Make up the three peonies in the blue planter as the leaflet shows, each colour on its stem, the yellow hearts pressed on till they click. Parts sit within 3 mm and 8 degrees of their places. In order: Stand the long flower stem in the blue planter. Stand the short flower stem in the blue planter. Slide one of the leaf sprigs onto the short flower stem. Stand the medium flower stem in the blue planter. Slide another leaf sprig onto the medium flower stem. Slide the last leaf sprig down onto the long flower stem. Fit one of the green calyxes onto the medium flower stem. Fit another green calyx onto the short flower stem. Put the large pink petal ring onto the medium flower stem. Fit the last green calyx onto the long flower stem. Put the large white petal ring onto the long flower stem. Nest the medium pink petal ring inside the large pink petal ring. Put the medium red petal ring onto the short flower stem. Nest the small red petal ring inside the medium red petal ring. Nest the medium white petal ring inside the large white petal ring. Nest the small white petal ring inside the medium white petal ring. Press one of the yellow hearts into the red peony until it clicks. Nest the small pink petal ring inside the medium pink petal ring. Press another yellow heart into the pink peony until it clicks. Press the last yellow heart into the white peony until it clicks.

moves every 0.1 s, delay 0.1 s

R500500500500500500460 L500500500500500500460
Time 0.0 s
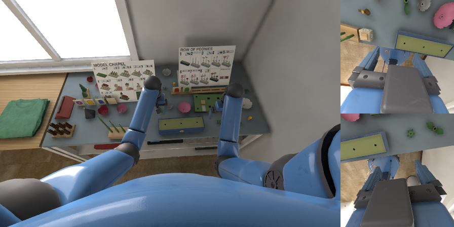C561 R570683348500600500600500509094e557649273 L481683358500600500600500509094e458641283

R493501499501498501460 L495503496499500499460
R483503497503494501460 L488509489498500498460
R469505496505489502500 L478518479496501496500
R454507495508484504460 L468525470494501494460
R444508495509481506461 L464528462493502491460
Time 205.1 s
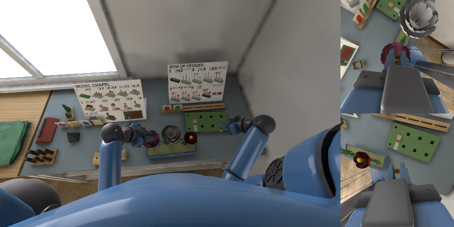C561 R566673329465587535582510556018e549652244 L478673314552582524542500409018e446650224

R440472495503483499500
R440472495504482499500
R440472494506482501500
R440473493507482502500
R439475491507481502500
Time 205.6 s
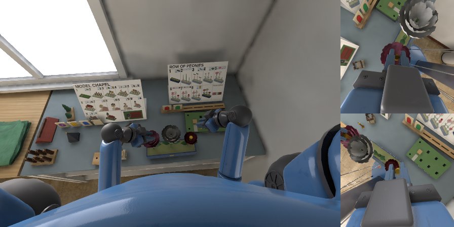C561 R533658326458586528561504579018e553652242 L478673314552582524542500409018e446650224

R439478488506481503500
R446485485503482504500
R456494483500484503500
R471503487499489502500
R485508491499493502500
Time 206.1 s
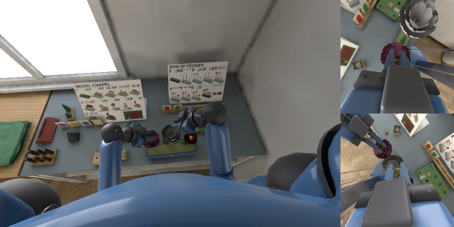C561 R504649319447582519532498595018e554652249 L478673314552582524542500409018e446650224

R494507495499496501500
hold
hold
hold
hold
hold
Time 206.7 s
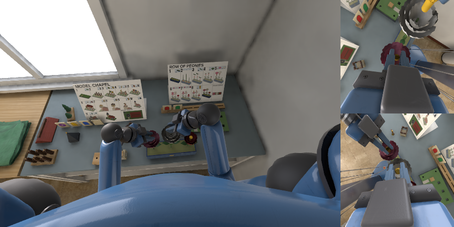C561 R499651316445582515526500597018e554652248 L478673314552582524542500409018e446650224

R500507500 L500503499
R500515499 L500506499500500500510
R500515499 L500505500500500500508
R500512499 L500501500
R500509500
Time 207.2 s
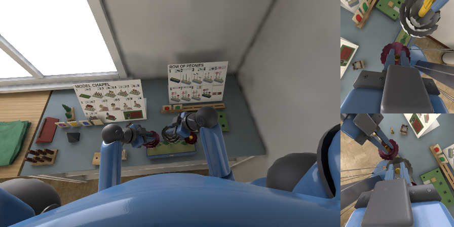C561 R499657316445582515526500597018e556652245 L478675314552582524541501409018e446650223

R500507500 L500500500
R500504500
hold
R500500500
L500499500
L500493500
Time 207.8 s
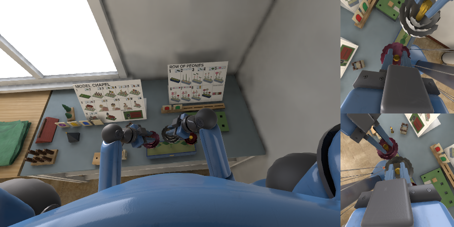C561 R499660316445582515526500597018e556652243 L478675314552582524542500409026e446650223

L500486500
L500486500
L500489500
hold
L500498499
